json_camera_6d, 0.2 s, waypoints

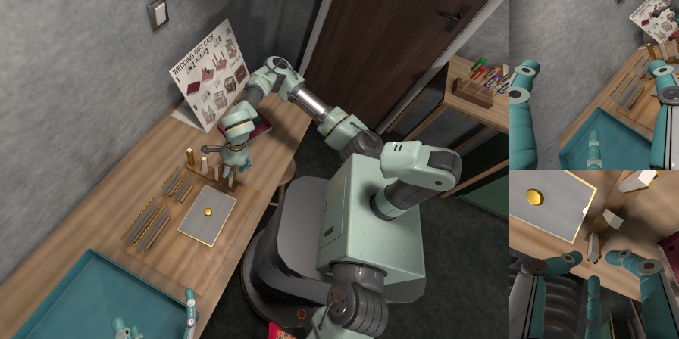R -74 -2 882, -12 49 86, 45 -75 49, 36, tips 0 -26 147, 23 13 147, -23 13 147. L -207 291 507, -49 -75 43, 85 -31 42, 142, tips 0 82 147, 71 -41 147, -71 -41 147. Camera 928, 13 -49 -86
{"right": {"position": [-0.074, -0.002, 0.882], "rotation": [-0.885, -0.448, 0.129, 0.450, -0.749, 0.487], "gripper": 0.036, "thumb": [0.000, -0.026, 0.147], "index": [0.023, 0.013, 0.147], "middle": [-0.023, 0.013, 0.147]}, "left": {"position": [-0.207, 0.291, 0.507], "rotation": [0.180, -0.577, -0.797, 0.851, -0.315, 0.420], "gripper": 0.142, "thumb": [0.000, 0.082, 0.147], "index": [0.071, -0.041, 0.147], "middle": [-0.071, -0.041, 0.147]}}

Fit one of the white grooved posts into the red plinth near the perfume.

{"right": {"position": [-0.074, 0.000, 0.887], "rotation": [-0.885, -0.448, 0.129, 0.450, -0.749, 0.487], "gripper": 0.037, "thumb": [0.000, -0.026, 0.147], "index": [0.023, 0.013, 0.147], "middle": [-0.023, 0.013, 0.147]}, "left": {"position": [-0.207, 0.291, 0.507], "rotation": [0.180, -0.577, -0.796, 0.851, -0.315, 0.420], "gripper": 0.142, "thumb": [0.000, 0.082, 0.147], "index": [0.071, -0.041, 0.147], "middle": [-0.071, -0.041, 0.147]}}
